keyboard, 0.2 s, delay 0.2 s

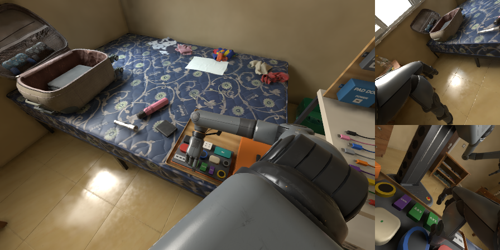R 35 674 318, -9 97 -23, -37 -25 -90, 33, tips 16 13 110, 27 80 112, 6 44 75, -13 40 66. L -573 389 -57, 0 100 0, 62 0 -79, 96, tips 17 13 122, 29 -106 123, 6 -107 125, -18 -107 121. Base. Head -38 50. Camera 722, 0 76 64, 100 0 0

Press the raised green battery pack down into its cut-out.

R> w1
